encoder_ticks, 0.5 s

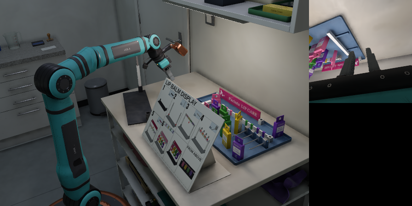R joints -16 -2 99 -19 65 37, 698 121 163, 39 -19 -90, 27 96 -8, 27. Base. Camera -135 -1032 809, 46 74 -49, 82 -56 -8
1861,2022,3175,1835,2783,2465,27,0,0,2048

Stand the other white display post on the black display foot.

2019,2171,3025,2019,2971,2205,27,0,0,2048
